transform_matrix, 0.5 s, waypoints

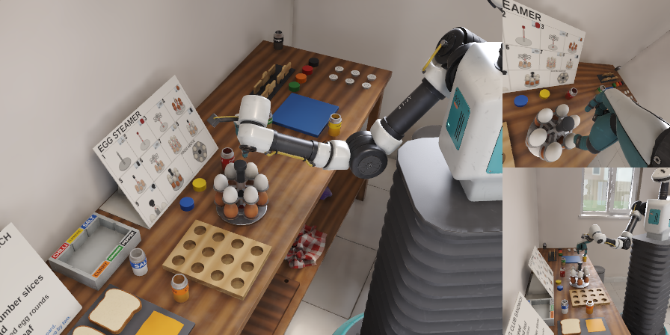R 518 -299 256, 0 -1 -100, 14 -99 1, 32, tips 15 14 124, 15 80 126, 6 44 74, -10 40 66, -22 39 60. Base. Camera 541 918 1268, -3 -74 -67, -100 5 -1
matrix: 0.990 0.143 -0.002 0.518 0.143 -0.990 -0.007 -0.299 -0.003 0.006 -1.000 0.256; gripper: 0.032; thumb: 0.015 0.014 0.124; index: 0.015 0.080 0.126; middle: 0.006 0.044 0.074; ring: -0.010 0.040 0.066; little: -0.022 0.039 0.060
base: 0.000 0.000 0.000

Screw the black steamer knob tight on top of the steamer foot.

matrix: 0.963 0.269 0.000 0.515 0.269 -0.963 -0.005 -0.298 -0.001 0.005 -1.000 0.262; gripper: 0.033; thumb: 0.015 0.014 0.125; middle: 0.006 0.044 0.075; ring: -0.010 0.040 0.065; little: -0.021 0.039 0.060
